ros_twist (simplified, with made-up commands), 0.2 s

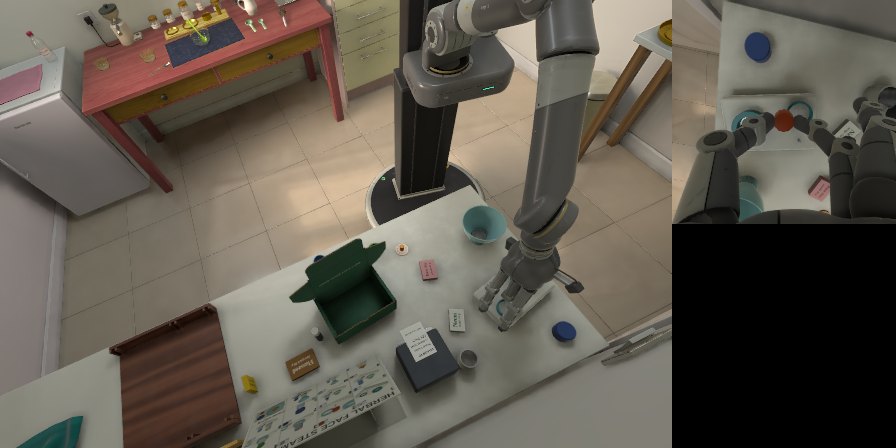R 736 -14 111, 20 8 -98, 39 -92 0, 22, tips 0 -24 176, 30 97 175, 0 22 178, -30 96 175. Base. Camera 974 -385 951, -54 -4 -84, 15 98 -15

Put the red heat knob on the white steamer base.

twist: {linear: {x: -0.121, y: -0.152, z: -0.031}, angular: {x: -0.02, y: 0.03, z: -0.39}}
gripper: {position: 0.007}
thumb: {thumb_x: 0.000, thumb_y: 0.000, thumb_z: 0.000}
index: {index_x: 0.000, index_y: 0.000, index_z: 0.000}
middle: {middle_x: 0.000, middle_y: 0.000, middle_z: 0.000}
ring: {ring_x: 0.000, ring_y: 0.000, ring_z: 0.000}
cmd_vel: {linear: {x: 0.000, y: 0.000}, angular: {z: 0.00}}
